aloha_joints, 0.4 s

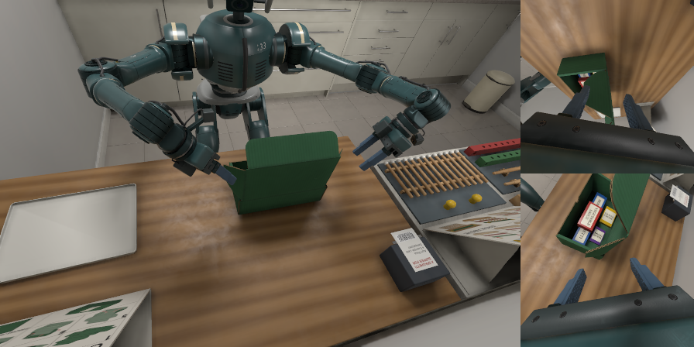R joints 103 39 -89 68 -55 83 -97, 565 -164 218, 2 57 -82, 78 50 36, 79. L joints 92 39 -67 55 110 -100 -88, 579 243 208, -2 -55 -83, 93 -31 19, 61. Torso joints 244. Base. Camera 957 -220 712, -59 25 -77, 27 96 10
[1.597, 0.677, -1.172, 0.963, 1.923, -1.744, -1.544, 0.56, 1.793, 0.684, -1.553, 1.190, -0.960, 1.451, -1.692, 0.72, 0.244, 0.000, 0.000, 0.000]

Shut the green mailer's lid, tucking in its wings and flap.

[1.568, 0.669, -1.155, 1.126, 1.919, -1.679, -1.385, 0.56, 1.790, 0.628, -1.548, 1.233, -0.975, 1.400, -1.609, 0.72, 0.244, 0.000, 0.000, 0.000]
